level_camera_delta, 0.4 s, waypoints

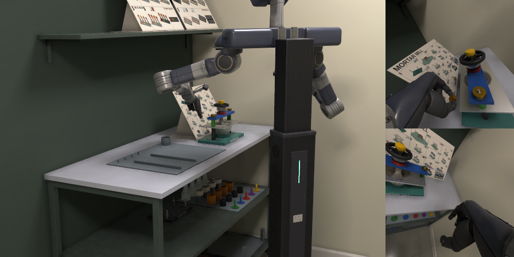R 473 432 2800, -1 100 0, -37 0 93, 28, tips 15 17 125, 15 76 126, 6 44 74, -10 40 66, -22 39 60. L 36 491 2763, 30 94 17, -5 20 -98, 4, tips 15 -33 124, 16 -59 125, 7 -45 63, -10 -43 56, -22 -42 51. Base. Camera 644, 0 20 98, 100 1 0

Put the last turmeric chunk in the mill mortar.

R500500500500500500499t500500500m500500500r500500500l500500499 L555495570511525490496t502486496i502513495m500501500r500500500l501501501 B500500500
